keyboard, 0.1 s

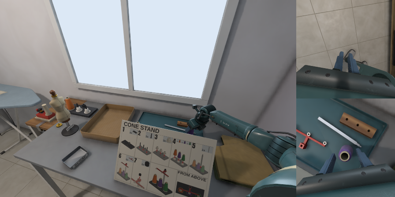R 279 562 553, -13 94 32, 91 -2 41, 64. L -344 963 -176, -6 98 21, 66 -12 75, 15. Base. Camera 1450, 0 51 86, 100 0 0

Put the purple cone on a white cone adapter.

R> x5
